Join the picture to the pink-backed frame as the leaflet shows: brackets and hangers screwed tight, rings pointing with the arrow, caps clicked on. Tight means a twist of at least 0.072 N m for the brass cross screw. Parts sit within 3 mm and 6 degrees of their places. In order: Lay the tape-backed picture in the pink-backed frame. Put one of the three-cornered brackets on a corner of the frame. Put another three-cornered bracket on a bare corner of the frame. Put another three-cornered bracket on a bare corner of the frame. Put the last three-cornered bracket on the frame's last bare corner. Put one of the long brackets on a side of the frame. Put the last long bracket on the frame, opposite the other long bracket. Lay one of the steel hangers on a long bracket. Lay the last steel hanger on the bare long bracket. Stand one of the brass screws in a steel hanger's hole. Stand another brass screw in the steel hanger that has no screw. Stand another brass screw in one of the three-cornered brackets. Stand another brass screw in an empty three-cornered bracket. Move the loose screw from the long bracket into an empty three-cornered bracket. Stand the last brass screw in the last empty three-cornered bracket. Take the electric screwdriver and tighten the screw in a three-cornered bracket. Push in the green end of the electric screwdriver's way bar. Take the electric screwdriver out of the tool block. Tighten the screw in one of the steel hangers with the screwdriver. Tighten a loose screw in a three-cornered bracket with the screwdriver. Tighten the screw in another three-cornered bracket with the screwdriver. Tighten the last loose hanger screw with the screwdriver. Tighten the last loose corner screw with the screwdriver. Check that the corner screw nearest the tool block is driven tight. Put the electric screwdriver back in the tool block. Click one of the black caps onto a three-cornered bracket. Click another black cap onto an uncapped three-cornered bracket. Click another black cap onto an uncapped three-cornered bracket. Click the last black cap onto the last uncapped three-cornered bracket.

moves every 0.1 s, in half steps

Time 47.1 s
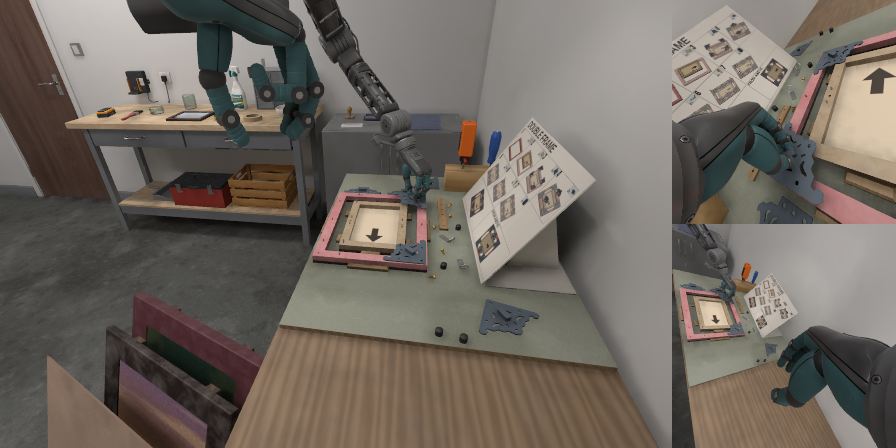C531 R482523334500600500588500548034t515522624i524571625m506571625r490540566e376469340 L554623493500600498442501581007t516465625i524444626m506443625r490457556e501522573

L501510498499498502500
L500510500
L500508500500500500500
L500504500
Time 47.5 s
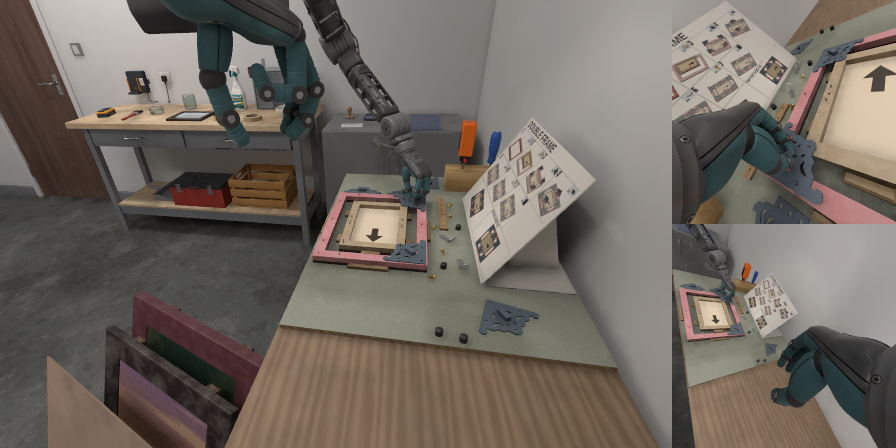C531 R482523334500600500588500548034t515522624i524571625m506571625r490540566e376469340 L554625492499600498441501581007t516465625i524444626m506443625r490457556e501523572

L500500500500500500500
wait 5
Lt502488496i498508497m500505498
Lt500497499i500502499m500501499
Lt500502500i500498500m500498500
Lt500503500i500496500m500496500
Lt500506500i500492500m500494500r500500501
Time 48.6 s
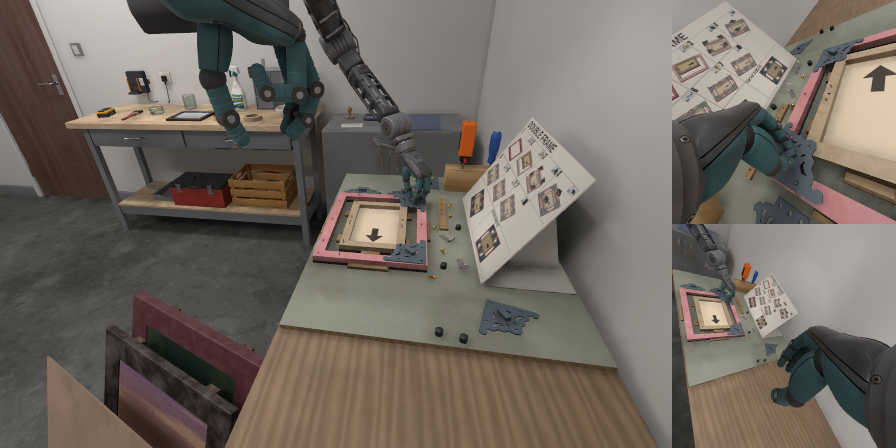C531 R482523334500600500588500548034t515522624i524571625m506571625r490540566e376469340 L554625492499600498441501581013t515468625i524441626m506440625r490457556e501522572

Lt500509499i500490499m500492500r500502505
Li500493499r500501505
Lt500503500m500497500r500501505
Lt500499500r500501505
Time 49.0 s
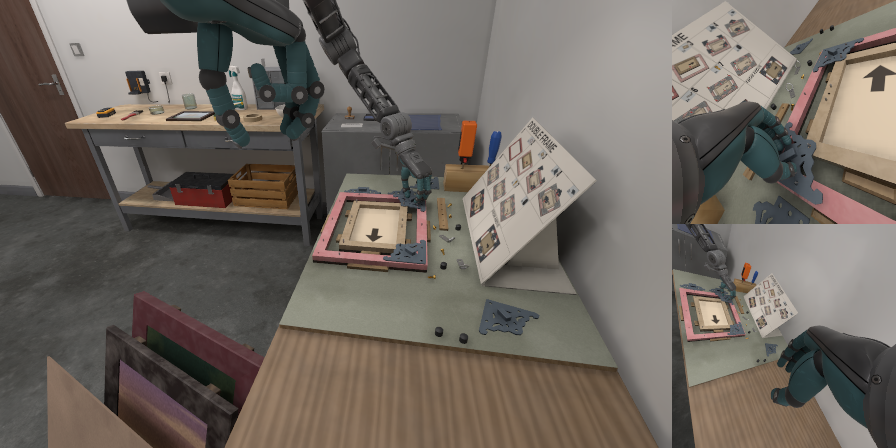C531 R482523334500600500588500548034t515522624i524571625m506571625r490540566e376469340 L554625492499600498441501581028t515476624i524433625m506433625r490458562e501523572

hold
Lt500498500i500501500r500501503
hold
L502496501
L502486504
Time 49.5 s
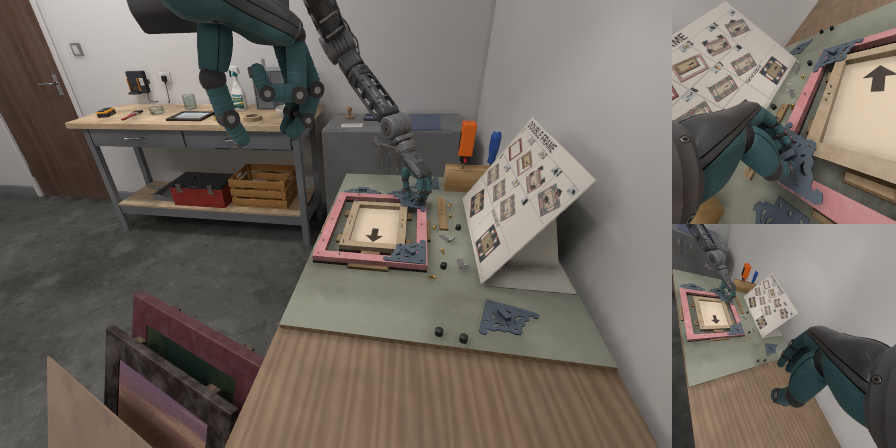C531 R482523333500600500588500548034t515522624i524571625m506571625r490540566e376469340 L554625492499600498441501581025t515473624i524433625m506433625r490460566e501522572

L503476507500496500500
L507470514500488500500
L509472523500480500500
L513478531500472500500
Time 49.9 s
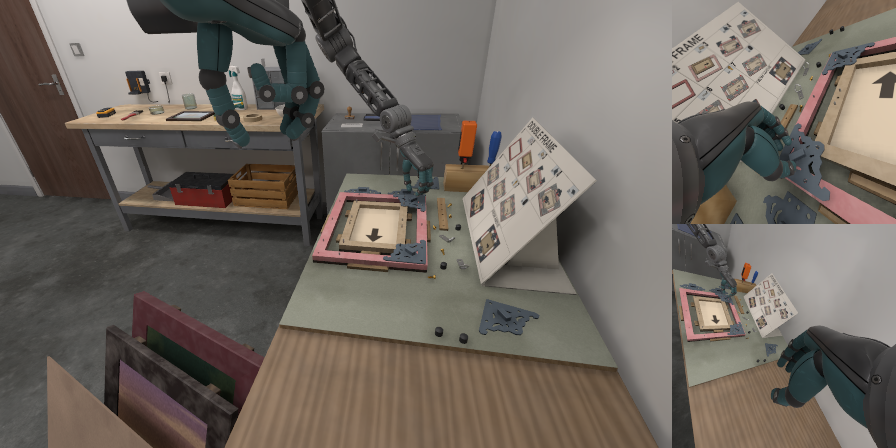C531 R482523333500600500588500548034t515522624i524571625m506571625r490540566e376469340 L556619495499600498435501576025t515473624i524434625m506433625r490460566e497521575

L515486535500466500500
L517492536501462498500
L519496537501462498500
L516498537500462500500
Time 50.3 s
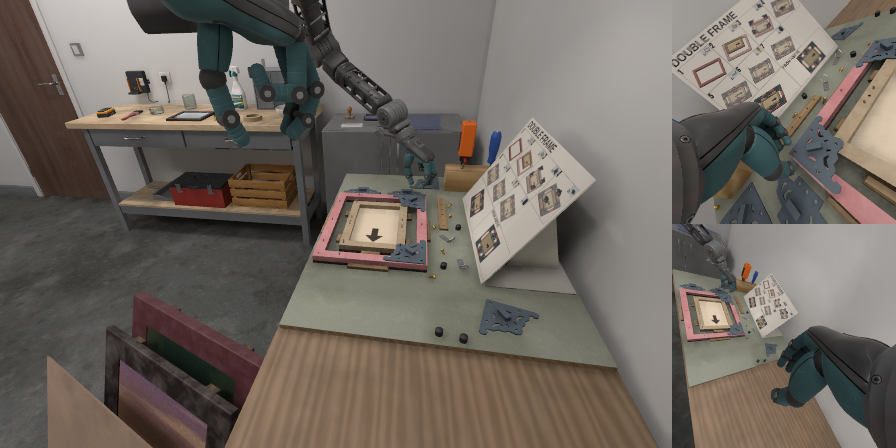C531 R482523333500600500588500548034t515522624i524571625m506571625r490540566e376469340 L559617503500600498418501557025t515473624i524434625m506433625r490460566e484525574

L517498538502462501500
L516498537503462499500
L519498537501462498500
L517500536500462500500
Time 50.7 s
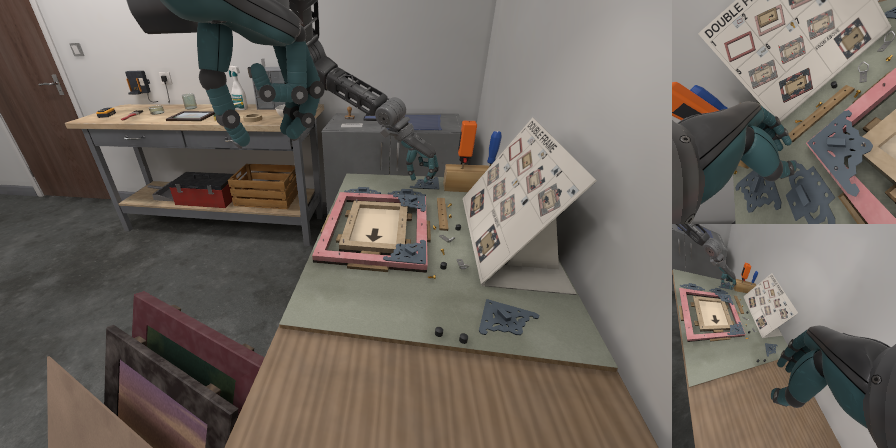C531 R482523333500600500588500548034t515522624i524571625m506571625r490540566e376469340 L562616511500600498405501533025t515473624i524434625m506433625r490460566e473530567

L519500537502462501500
L519502537503462499500
L519502537501462498500
L517504536500462500500
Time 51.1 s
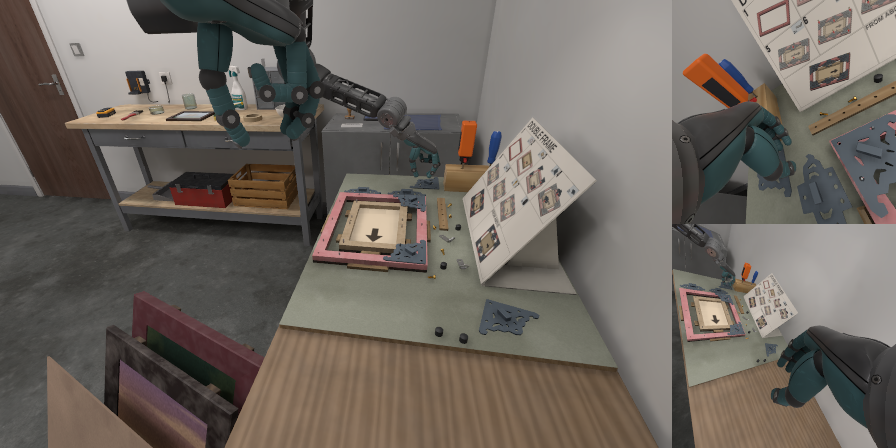C531 R482523333500600500588500548034t515522624i524571625m506571625r490540566e376469340 L566617518500600499400500506025t515473624i524434625m506433625r490460566e466536558

L517504536502462501500
L519504537502462501500
L517506536501462498500
L517508536501462498500e502518458
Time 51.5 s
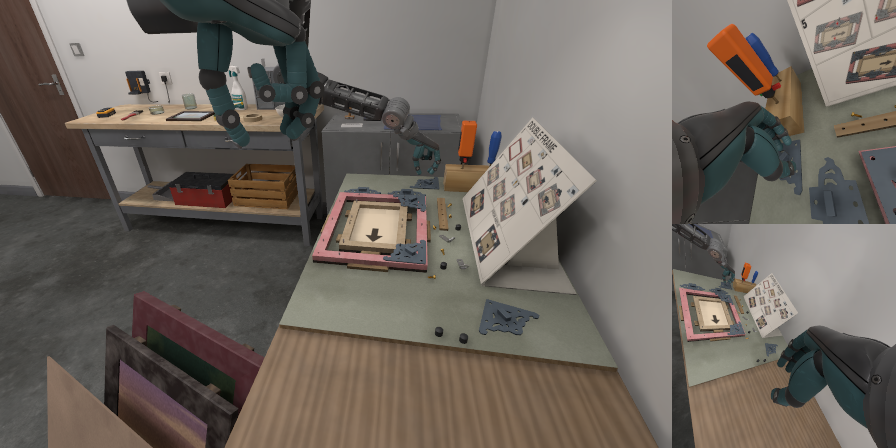C531 R482523334500600500588500548034t515522624i524571625m506571625r490540566e376469340 L570618526500600499402500478025t515473624i524434625m506433625r490460566e464540548

L515510535502464501500e515514474
L519512537502464501500e523510487
L516516533502466501500e526508494
L512520525500470500500e527504496
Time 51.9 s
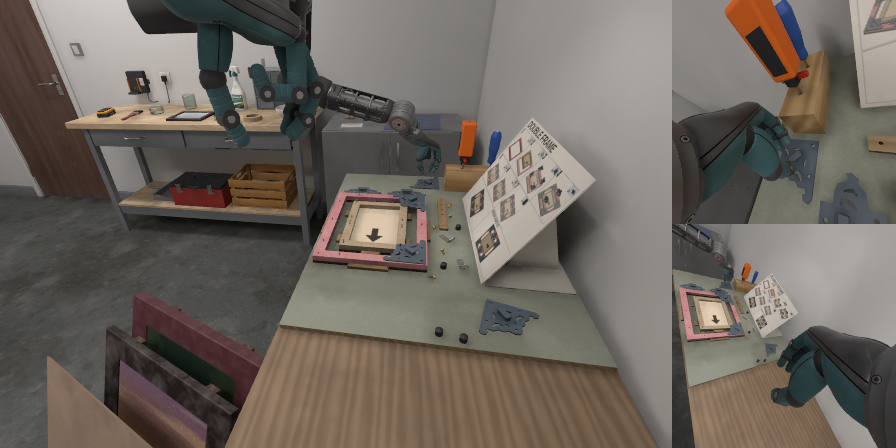C531 R482523334500600500588500548034t515522624i524571625m506571625r490540566e376469340 L573620534500600500411500454025t515473624i524434625m506433625r490460566e468543544

L509520518500478500500e519504494
L505512511
hold
hold
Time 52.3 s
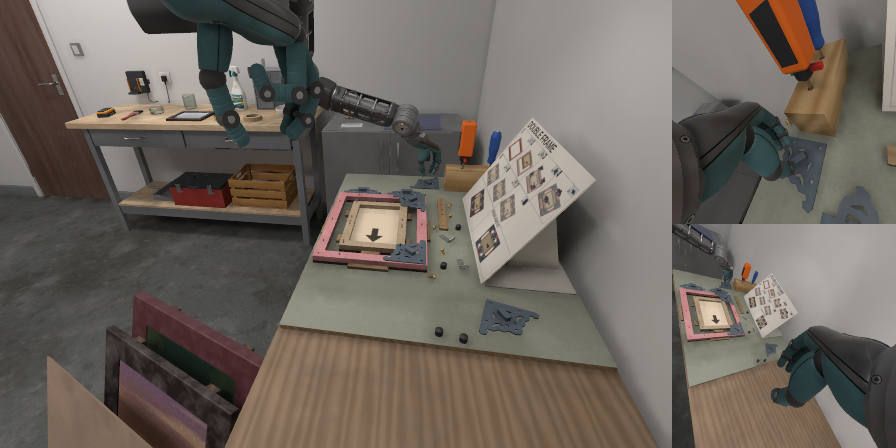C531 R482523333500600500588500548034t515522624i524571625m506571625r490540566e376469340 L574623536500600500416500445025t515473624i524434625m506433625r490460566e471543543

L500500500
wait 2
L502510497
L504520491
L505526489
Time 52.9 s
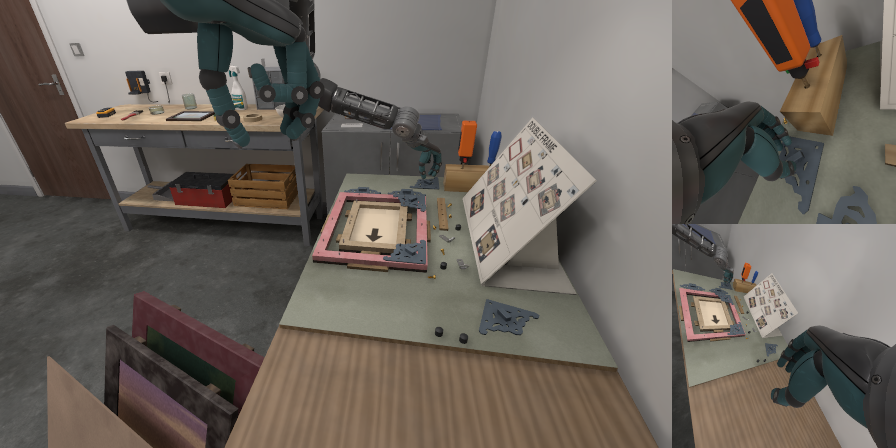C531 R482523334500600500588500548034t515522624i524571625m506571625r490540566e376469340 L575626535500600500416500446025t515473624i524434625m506433625r490460566e472544542

L503528492
L502524497
L501518498
L500510500
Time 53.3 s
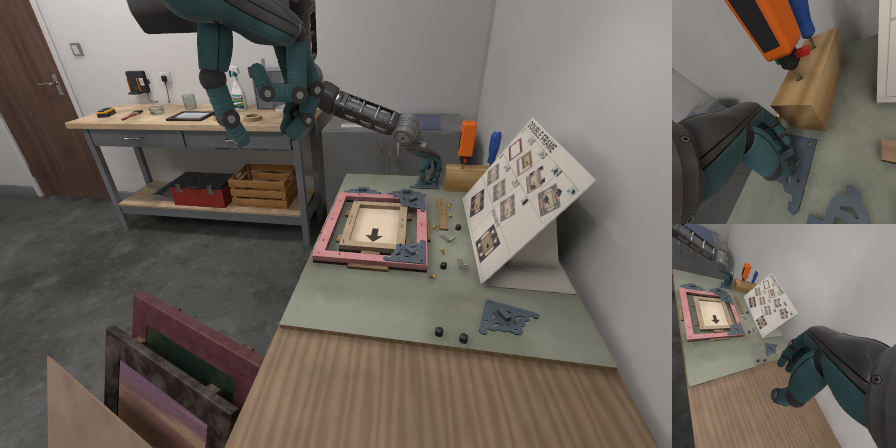C531 R482523333500600500588500548034t515522624i524571625m506571625r490540566e376469340 L575630534500600500416500445025t515473624i524434625m506433625r490460566e473545540

L500504500
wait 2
Lt500496500i500504500m500505500
hold
Lt500496500i500504500m500505500
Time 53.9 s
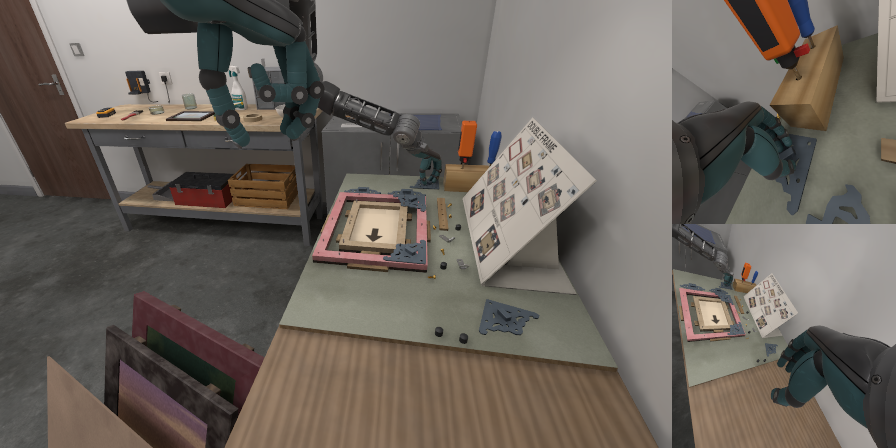C531 R482523334500600500588500548034t515522624i524571625m506571625r490540566e376469340 L575630534500600500416500445019t515471624i524436625m506437625r490460566e474545540

Lt500496500i500504500m500505500
Lt500496500i500504500m500505500
Lt500496500i500504500m500505500
Lt500496500i500504500m501500500
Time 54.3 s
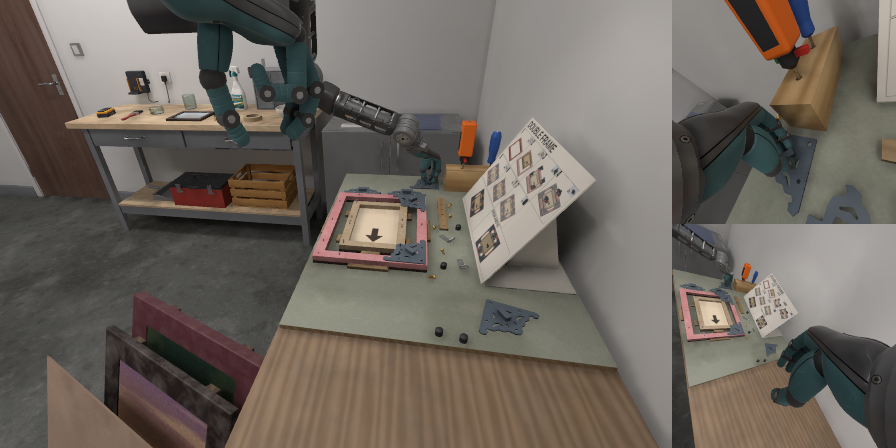C531 R482523334500600500588500548034t515522624i524571625m506571625r490540566e376469340 L575630534500600500416500445010t515467625i524441625m506442626r490460566e474545540

Lt500501500i499504500m500499500
Lt500497499i499501500m500502499
Lt500491497i499504498m499506498r500500499
Lt501483494i499506497m500509496r500500497
Lt502482494i499507497
